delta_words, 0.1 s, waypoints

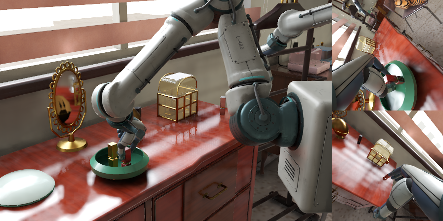R 300 333 1222, 1 100 -1, -68 1 73, 93, tips 15 -10 122, 21 103 119, 4 105 123, -13 105 119, -28 101 98. L -102 447 900, -29 94 18, -54 0 -84, 2, tips 16 -28 122, 17 -58 122, 7 -32 70, -8 -29 64, -17 -31 56. Camera 508, 0 34 94, 100 -1 0

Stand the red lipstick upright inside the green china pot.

R right 0 tipaway 0 L down 1 tipaway 0 open 3t500503500i501497501m500500501r500500499l500500500
